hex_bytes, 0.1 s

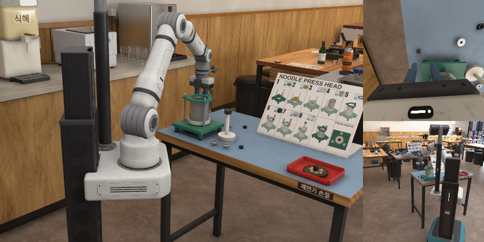R 108 544 1934, 0 100 -1, 79 0 -61, 34. Base. Camera 656, 1 32 95, 100 -3 0

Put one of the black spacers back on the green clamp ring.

82E7BF8B6816801845B04800800800
